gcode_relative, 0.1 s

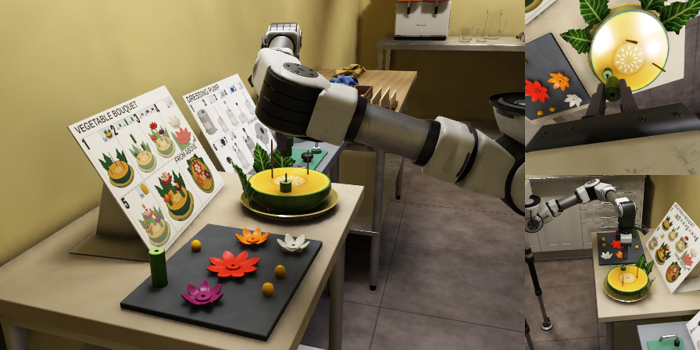R 721 -192 169, 0 -1 -100, 0 -100 1, 24. Base. Camera 255 797 494, 44 -83 -34, -89 -46 -2

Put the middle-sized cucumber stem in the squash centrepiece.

G91 G1 X-1.7 Y-22.8 Z2.5 A0.2 B0.1 C0.1 S0.0
